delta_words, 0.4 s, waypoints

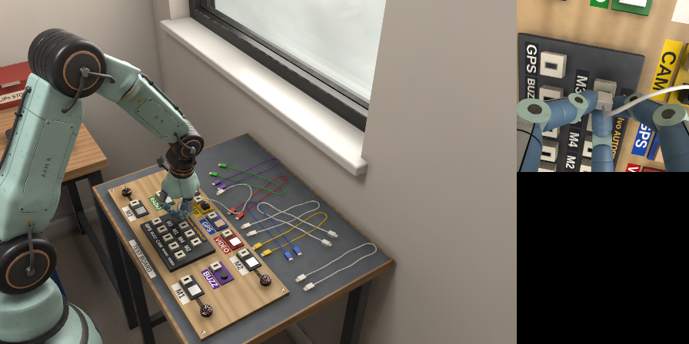R -211 877 961, -16 99 7, 97 14 22, 4, tips 0 -13 146, 7 10 145, -4 2 141. Base. Camera 934, 0 61 79, 100 0 0

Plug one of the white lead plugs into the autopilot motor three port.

R left 2 down 7 near 1 tipaway 4 tipright 7 close 4t500513494i488486492m506497497 B501500500
